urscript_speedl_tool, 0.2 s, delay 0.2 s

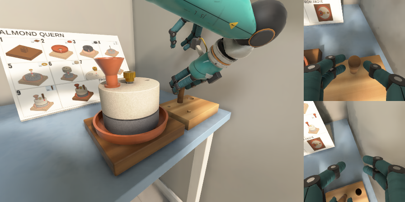R 103 -15 526, -27 78 56, 90 1 43, 34, tips 0 -26 146, 12 24 146, -12 25 147. L 100 117 413, -35 66 67, 89 0 46, 34, tips 0 26 145, 12 -26 147, -12 -25 147. Base. Head 8 22. Camera 1005, 0 37 93, 100 0 0

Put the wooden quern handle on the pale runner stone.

speedl(in_tool([0.000, 0.000, 0.000, 0.00, 0.00, 0.00]), a=5) # right
rq_move(187) # right
set_thumb([0.000, 0.000, 0.000]) # right
set_index([0.000, 0.000, 0.000]) # right
set_middle([0.000, 0.000, 0.000]) # right
speedl(in_tool([0.000, 0.000, 0.000, 0.00, 0.00, 0.00]), a=5) # left
rq_move(216) # left
set_thumb([0.000, -0.017, 0.000]) # left
set_index([0.000, 0.016, 0.000]) # left
set_middle([0.000, 0.016, 0.000]) # left
set_base([0.000, 0.000, 0.00])
set_head([0.00, 0.00])
